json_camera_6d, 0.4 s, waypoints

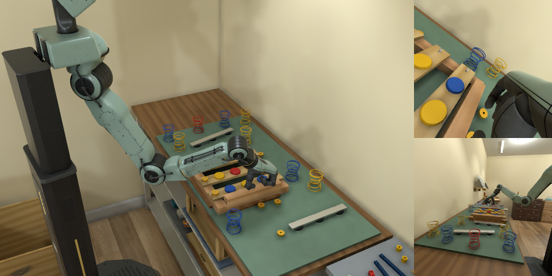R 215 196 1607, -1 85 52, 92 -20 34, 28, tips 22 24 129, 22 89 130, 8 52 89, -13 48 79. Camera 1112, -1 -85 -52
{"arm": {"position": [0.215, 0.196, 1.607], "rotation": [-0.399, -0.482, 0.780, 0.917, -0.205, 0.343], "gripper": 0.028, "thumb": [0.022, 0.024, 0.129], "index": [0.022, 0.089, 0.130], "middle": [0.008, 0.052, 0.089], "ring": [-0.013, 0.048, 0.079]}}

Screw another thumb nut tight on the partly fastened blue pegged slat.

{"arm": {"position": [0.281, 0.223, 1.622], "rotation": [-0.555, -0.434, 0.710, 0.832, -0.295, 0.470], "gripper": 0.028, "thumb": [0.022, 0.024, 0.129], "index": [0.022, 0.089, 0.130], "middle": [0.008, 0.052, 0.089], "ring": [-0.013, 0.048, 0.079]}}
